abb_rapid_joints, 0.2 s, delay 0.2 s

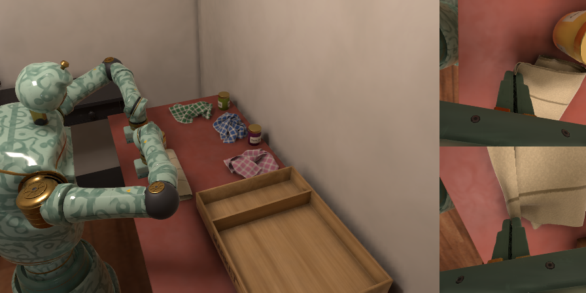R joints 113 32 -93 122 -117 107 -34, 421 -94 56, 0 -1 -100, 100 0 0, 2. L joints 117 35 -97 124 130 -102 29, 419 112 56, 0 0 -100, 100 0 0, 2. Torso joints 197. Base. Camera 308 -1020 906, 28 75 -60, 93 -36 -1
T_ROB_R: MoveAbsJ [113.4,31.5,-92.9,122.0,-117.4,106.6,-33.8], vmax, fine, tool0;
T_ROB_R: g_MoveTo 1.6;
T_ROB_L: MoveAbsJ [117.0,35.5,-96.7,124.4,129.6,-101.9,29.4], vmax, fine, tool0;
T_ROB_L: g_MoveTo 1.9;
Set_torso [197.1];
Set_base [0.0,0.0,0.0];

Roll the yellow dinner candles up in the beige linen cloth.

T_ROB_R: MoveAbsJ [113.5,31.5,-92.9,121.9,-117.3,106.6,-34.0], vmax, fine, tool0;
T_ROB_R: g_MoveTo 2.7;
T_ROB_L: MoveAbsJ [117.0,35.5,-96.7,124.1,129.7,-102.1,29.0], vmax, fine, tool0;
T_ROB_L: g_MoveTo 2.9;
Set_base [0.2,0.0,0.0];
